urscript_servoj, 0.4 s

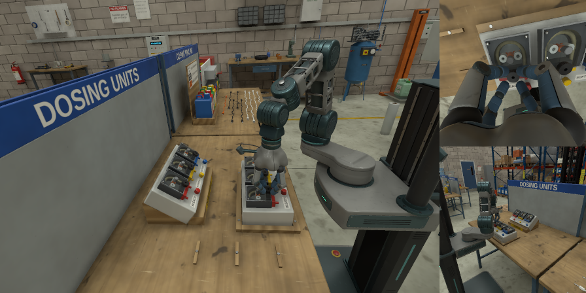R joints 53 -101 8 116 0 56 -167, 378 112 133, 0 0 -100, -82 -58 0, 27, tips 0 -23 158, 23 0 157, 0 23 158, -24 0 157. Torso joints 578. Base. Camera 473 723 612, 9 -88 -46, -100 -8 -5
servoj([0.9275, -1.7662, 0.1327, 2.0287, -0.0068, 0.9825, -2.9115])
rq_move(211)
set_thumb([0.000, -0.023, 0.158])
set_index([0.023, 0.000, 0.157])
set_middle([0.000, 0.023, 0.158])
set_ring([-0.024, 0.000, 0.157])
set_torso([0.578])
set_base([0.000, 0.000, 0.0000])

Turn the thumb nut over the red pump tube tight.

servoj([0.9286, -1.7741, 0.1394, 2.0383, 0.0013, 0.9632, -2.7754])
rq_move(244)
set_thumb([0.000, -0.017, 0.156])
set_index([0.017, 0.000, 0.156])
set_middle([0.000, 0.016, 0.156])
set_ring([-0.017, 0.000, 0.156])
set_base([0.000, 0.000, -0.0005])
